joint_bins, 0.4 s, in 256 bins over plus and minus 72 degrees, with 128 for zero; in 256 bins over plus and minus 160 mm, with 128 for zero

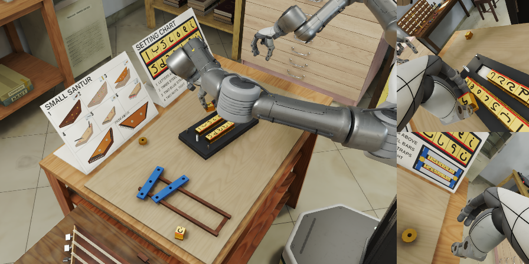R joints 82 73 -87 129 51 -77 100, 623 -257 963, 0 0 -100, 96 -29 0, 40, tips 14 23 134, 26 79 135, 7 79 135, -11 43 71. L joints 91 40 -86 68 139 -78 -89, 675 100 932, 1 -1 -100, 59 80 0, 20, tips 16 -32 134, 26 -68 136, 7 -69 135, -11 -46 60. Torso joints 661. Base. Camera 163 1063 1843, 36 -62 -70, -86 -50 0

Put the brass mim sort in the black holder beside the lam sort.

128 128 128 128 128 128 128 100 128 128 128 128 128 128 128 128 128 128 128 128 129 120 131 135 120 100 92 14 128 128 127 128 128 128 128 128 128 128 128 128 128 128 128 128
